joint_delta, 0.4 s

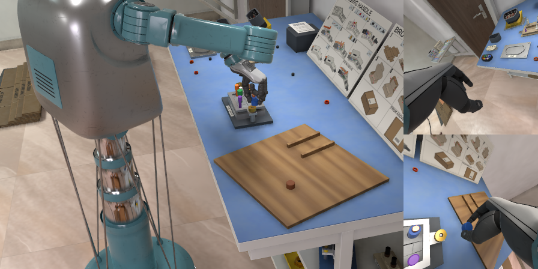R joints 75 47 -101 119 49 -108 150, 384 -286 117, 0 0 -100, 26 -96 0, 10, tips 15 29 124, 16 63 125, 6 44 65. L joints 71 100 -76 123 56 -62 64, 379 498 247, 0 0 -100, -87 -50 0, 26, tips 15 -18 124, 15 -75 125, 7 -43 74. Torso joints 424. Base. Camera -668 -1409 949, 51 69 -52, 77 -63 -8

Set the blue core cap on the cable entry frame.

R497331538309520499463490t501506499i500495499m500500500 L501501500502500500501500
